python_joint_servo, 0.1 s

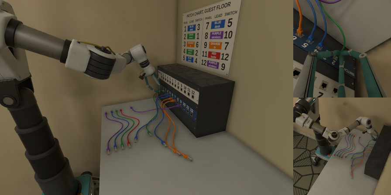R joints 62 -1 -82 69 38 -76 -27, 694 154 921, 41 6 -91, -16 99 0, 2, tips 0 -15 198, 3 -2 199, -3 -1 199. Torso joints 481. Base. Camera 395 -685 1262, 22 89 -40, 96 -27 -6
arm.servo_j([1.075, -0.021, -1.424, 1.207, 0.668, -1.325, -0.474])
arm.gripper.move(0.002)
arm.move_thumb(0.000, -0.015, 0.198)
arm.move_index(0.003, -0.002, 0.199)
arm.move_middle(-0.003, -0.001, 0.199)
torso.move(0.481)
base.move(0.000, 0.000, 0.000)

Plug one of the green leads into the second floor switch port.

arm.servo_j([1.087, -0.037, -1.421, 1.158, 0.677, -1.302, -0.498])
arm.gripper.move(0.072)
arm.move_thumb(0.000, 0.021, 0.181)
arm.move_index(-0.047, -0.027, 0.164)
arm.move_middle(0.045, -0.026, 0.164)
